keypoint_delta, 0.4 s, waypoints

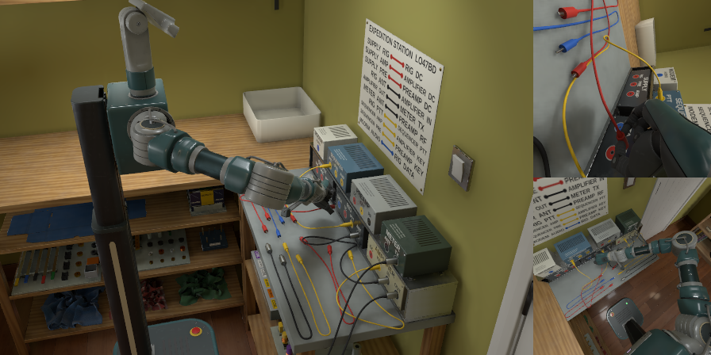R 195 959 1424, 62 76 17, -22 -4 97, 3, tips 18 34 107, 18 58 109, 7 45 62, -10 43 55, -22 43 50. Base. Camera 1031, -1 51 86, 100 1 0

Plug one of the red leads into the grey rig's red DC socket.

R515523505507494501510494493t502512494i503488492m500500500r500500501l500500500 B500500500
